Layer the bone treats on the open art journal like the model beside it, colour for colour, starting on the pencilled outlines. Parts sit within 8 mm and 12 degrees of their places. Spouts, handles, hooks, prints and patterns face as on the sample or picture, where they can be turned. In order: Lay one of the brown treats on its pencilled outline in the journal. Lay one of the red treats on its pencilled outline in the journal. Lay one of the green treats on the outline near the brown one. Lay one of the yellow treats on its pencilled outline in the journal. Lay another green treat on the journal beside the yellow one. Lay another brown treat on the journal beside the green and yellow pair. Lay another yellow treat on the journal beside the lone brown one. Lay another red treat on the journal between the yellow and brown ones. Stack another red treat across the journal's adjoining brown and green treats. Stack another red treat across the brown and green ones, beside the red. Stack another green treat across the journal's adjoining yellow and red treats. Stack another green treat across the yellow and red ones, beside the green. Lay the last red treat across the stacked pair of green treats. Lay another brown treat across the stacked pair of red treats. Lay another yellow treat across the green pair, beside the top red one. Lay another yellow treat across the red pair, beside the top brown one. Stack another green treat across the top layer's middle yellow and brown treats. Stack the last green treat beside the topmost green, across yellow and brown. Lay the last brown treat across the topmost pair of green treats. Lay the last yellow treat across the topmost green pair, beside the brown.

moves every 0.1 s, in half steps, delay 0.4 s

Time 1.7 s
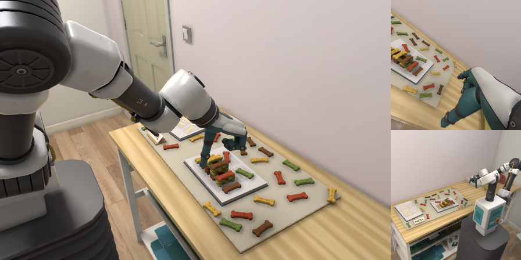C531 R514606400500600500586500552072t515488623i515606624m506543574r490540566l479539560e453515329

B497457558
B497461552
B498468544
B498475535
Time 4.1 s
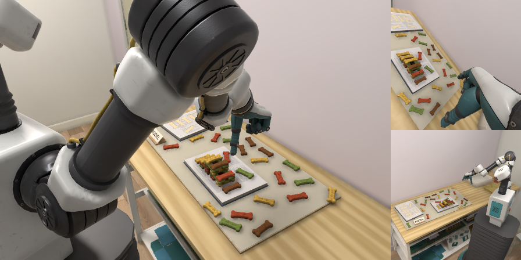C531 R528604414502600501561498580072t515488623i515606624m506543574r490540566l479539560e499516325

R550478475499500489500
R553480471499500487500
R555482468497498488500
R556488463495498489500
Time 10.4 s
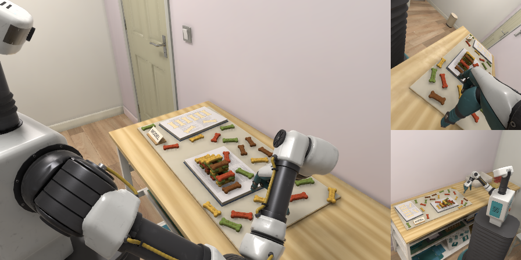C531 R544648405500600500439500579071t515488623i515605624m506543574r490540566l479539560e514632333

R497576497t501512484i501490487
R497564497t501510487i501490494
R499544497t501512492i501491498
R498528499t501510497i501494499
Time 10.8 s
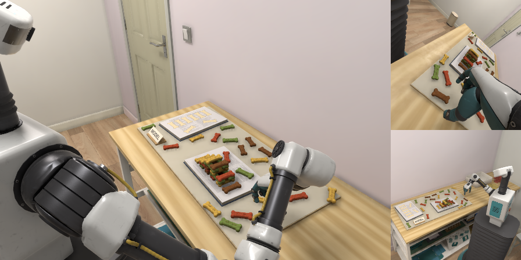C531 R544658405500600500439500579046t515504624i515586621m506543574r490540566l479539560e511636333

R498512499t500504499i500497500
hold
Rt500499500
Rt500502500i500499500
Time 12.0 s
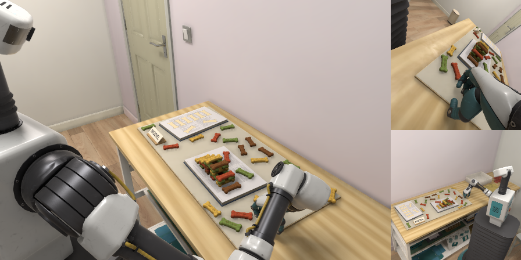C531 R544673404500600500439500579015t517525606i517567607m506543574r490540566l479539559e506641333

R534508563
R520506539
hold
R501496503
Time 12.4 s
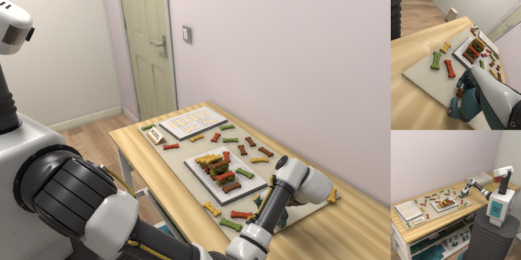C531 R549674412500600500440500580015t517526606i517568607m506544574r490540567l478539560e506641345

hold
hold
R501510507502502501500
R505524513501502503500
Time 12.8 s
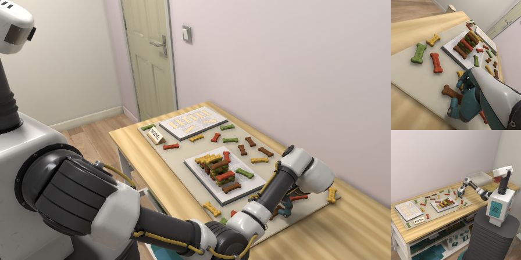C531 R554676421500600500441501581015t517526606i517568607m506543574r490540566l479539560e507638358

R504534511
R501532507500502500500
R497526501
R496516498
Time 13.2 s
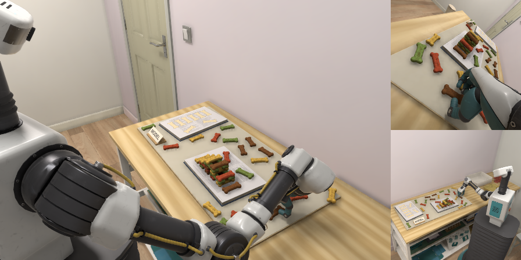C531 R554676421501600500442500581015t517526606i517568607m506543574r490540566l479539560e507638358

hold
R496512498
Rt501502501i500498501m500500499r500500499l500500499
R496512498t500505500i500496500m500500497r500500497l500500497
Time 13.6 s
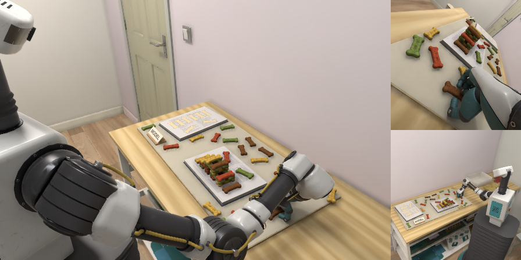C531 R555682423500600500443500582015t517525606i518568606m506543574r490540566l479539560e506637361

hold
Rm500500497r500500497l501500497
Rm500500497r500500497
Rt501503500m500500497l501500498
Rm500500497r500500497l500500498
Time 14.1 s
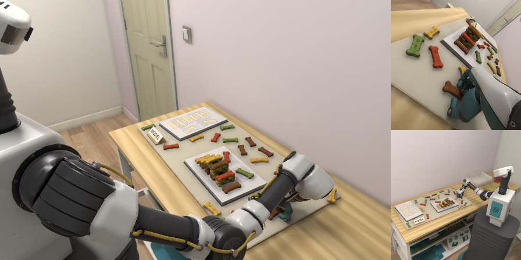C531 R555682423500600501443500582015t517526605i517567606m506544573r490540565l479539559e506637361

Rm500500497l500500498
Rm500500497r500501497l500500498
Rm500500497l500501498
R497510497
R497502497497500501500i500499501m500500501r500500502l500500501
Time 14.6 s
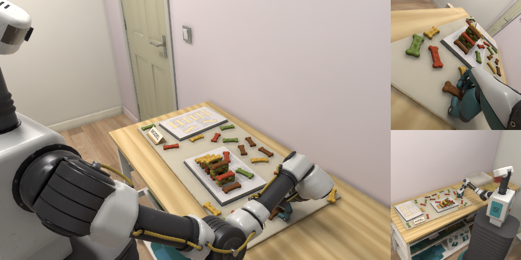C531 R555682423500600501443499582012t517528605i518566606m506544568r490540561l479539555e506637361

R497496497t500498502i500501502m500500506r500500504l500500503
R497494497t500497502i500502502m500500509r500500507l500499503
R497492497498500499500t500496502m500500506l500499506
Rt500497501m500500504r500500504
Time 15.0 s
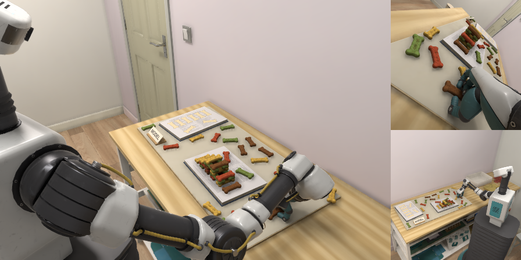C531 R555682423500600501443499582011t517529605i518566606m506544565r490541558l479540552e506637361

R496492500i499502501l501499502
R496484500l501500501
R496476500i499500500
R498466499i500499500
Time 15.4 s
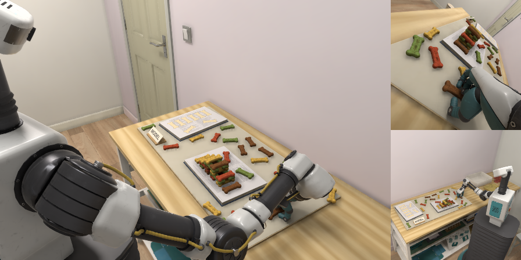C531 R555682423500600500442500582014t517526607i518567607m506543573r490540565l478539558e506637361

R498464499
R498472499
Rt500501500
hold
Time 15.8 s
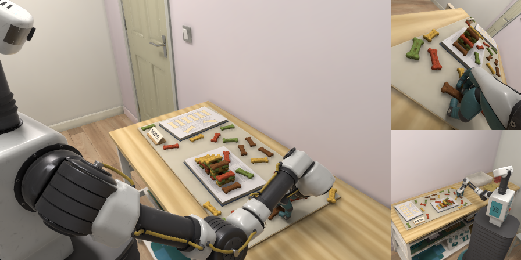C531 R555679423500600499442500582016t517525607i517569608m506543574r491540566l479539560e507637361

hold
R498508499
R496520498501498498500
R496528498
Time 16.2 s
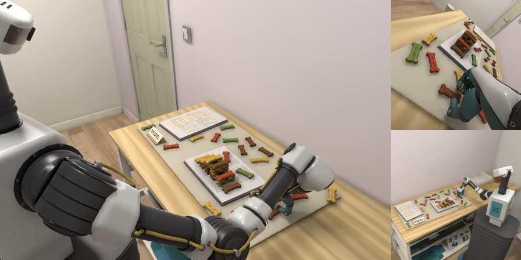C531 R555675423500600499442500582015t517525607i517568608m506543574r491540566l479539560e507636361

R496528498
R497522501
R496514500
R498506499500500500500
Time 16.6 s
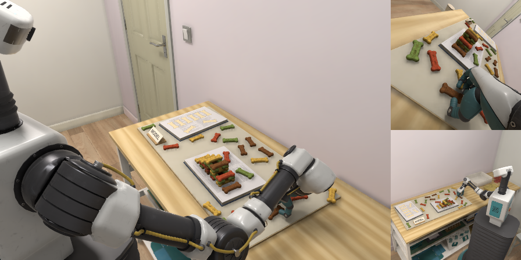C531 R555678423500600500442500581015t517526607i517568608m506543574r491540566l479539560e507636361

hold
Ri500501501
hold
hold
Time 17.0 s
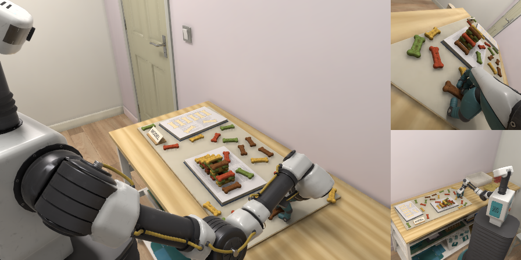C531 R555682423500600500442500581015t517526607i517567607m506543574r491540566l479539560e506637361

R496504498t500505500i500496501
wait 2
Ri500496501
Rt500502500i500496501
Rt500498500i500496501
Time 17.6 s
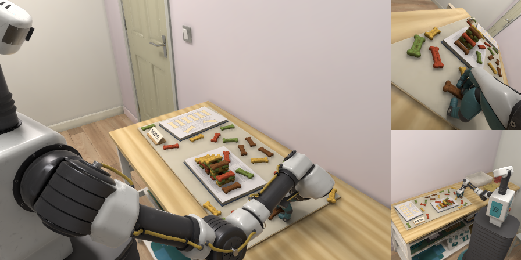C531 R555682423500600500442500581014t517526606i517567607m506543574r491540566l479539560e506637362

Rt500496500i501495501
hold
Ri501495500
Rt500502500i500499500
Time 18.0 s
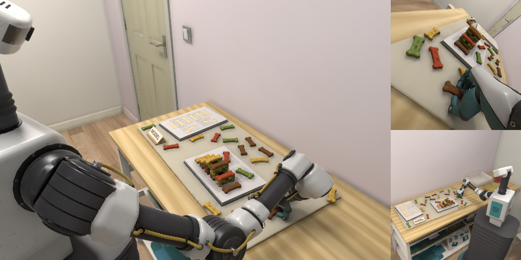C531 R555682423500600500442500581008t517531606i518565607m506543574r491540566l479539560e506637362

Rt500505499i500497499m500500498r500500498l500500498
Ri500497499m500500497r500500497l500500497
Rm500500497
Rm500500497r500500497l501500497
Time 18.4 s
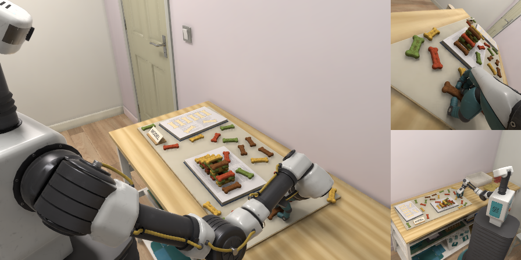C531 R555682424500600501442500581011t517527606i518563608m506543574r491540566l479539560e506637362

Ri501496499m500500497r499500497
Rt501502499m500500497l500500498
Rm500500497r500500497l500501498
Rm500500497
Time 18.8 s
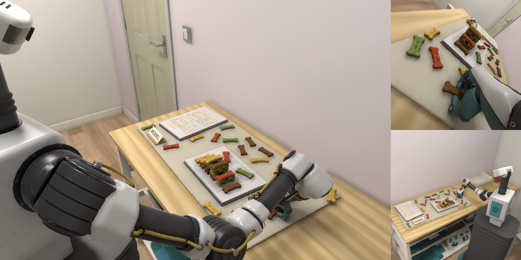C531 R555682423500600500442500581008t517531606i518563607m506543571r491540563l479539557e506637362

R498498495m500500497r500501498l500501498
R498494495m500501498
R500488496
R499482497i500495499r500501499l500501499
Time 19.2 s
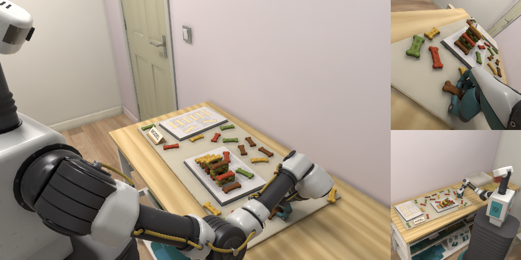C531 R555682423500600500442500581007t518531606i518563607m506543567r490540560l479540554e506637362

R497474503500504500500
R496468505500508500500
R496466509500516500500
R498468514500524500500
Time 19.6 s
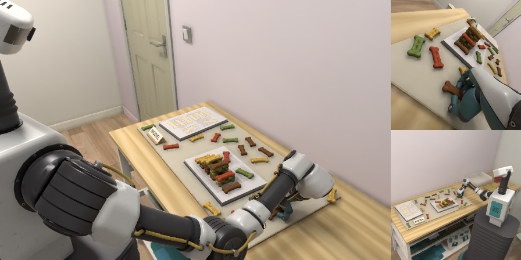C531 R555681423500600500442500581007t518531606i518562607m506544565r490541558l479540553e506637361

R497476521500532500500
R498484525500538500500
R499488526500540500500
R499490526501542498500
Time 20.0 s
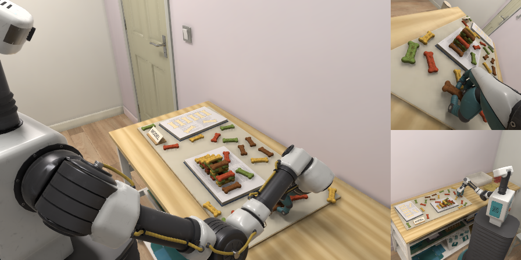C531 R555676424500600500448500585007t518531606i518562608m506544565r490542558l478541552e507637360

R499490526501542498500
R497490527501542498500
R497490527500540500500t499502499r499501500
R498490525500540500500
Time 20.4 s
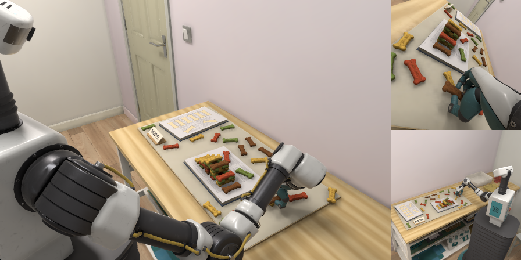C531 R555673429499600499471500596007t518531606i518562608m506544565r490542558l478541552e504640360

R499490526498542499500
R499492526499542497500
R499492528501542498500
R498492525501540498500
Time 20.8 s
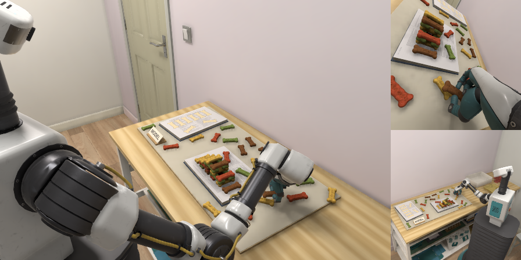C531 R555672434499600500499500600007t518531606i518562608m506544565r490542557l478541552e500643361

R498492525501540498500
R498492525501540498500
R497494527500542500500
R499494528498542499500
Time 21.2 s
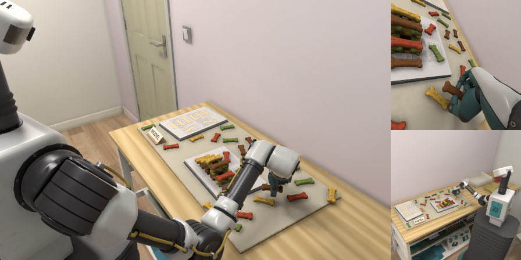C531 R556671439500600500527500596007t518531606i518562608m506544565r490542558l478541552e494645366

R499496526498542499500
R499496526499540497500
R498496525501540498500
R497494527501542498500
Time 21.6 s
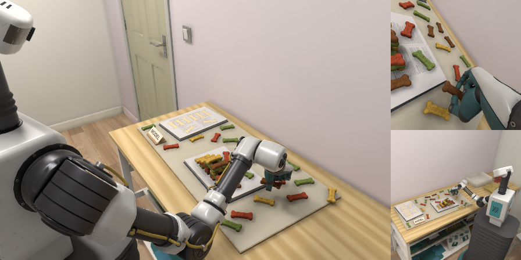C531 R556671444499600500553501585007t518531606i518562608m506544565r490542558l478541552e488646373

R498496525500542500500
R499498526500542500500
R499498526501540498500
R497498527499540497500
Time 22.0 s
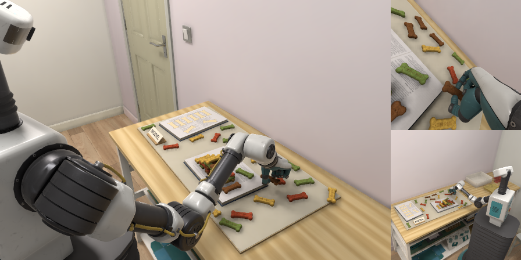C531 R556670450500600500574500567007t518531606i518562608m506544565r490542558l478541552e483645380

R498496523499536497500
R498496519500532500500
R499498513500522500500
R498498510500514500500
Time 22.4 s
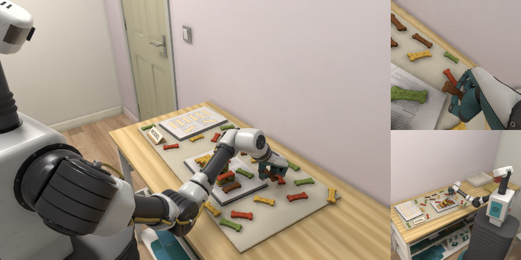C531 R556671455500600500590500544007t518531606i518562608m506544565r490542558l478541552e480641388

hold
hold
hold
hold
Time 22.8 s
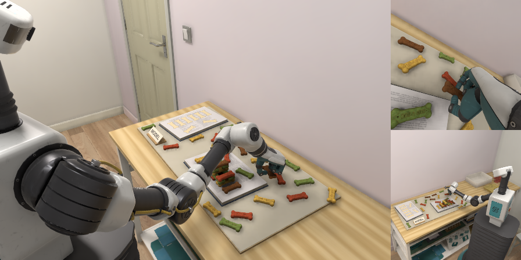C531 R557671458500600499597500526007t518531606i518562608m506544565r490542558l478541552e479636394

B502505504
B506515510
B511526517
B515536524
B518545530
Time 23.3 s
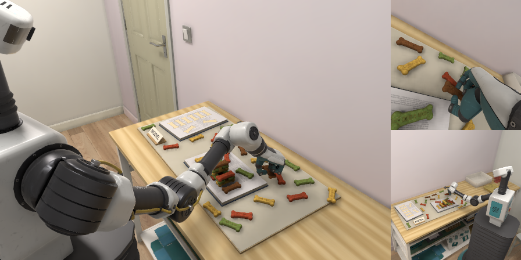C531 R556671459500600499597500524007t518531606i518562608m506544565r490542558l478541552e479635394

B520552535
B522557539
R498494495501502498500 B523561541
R498496496 B523562542
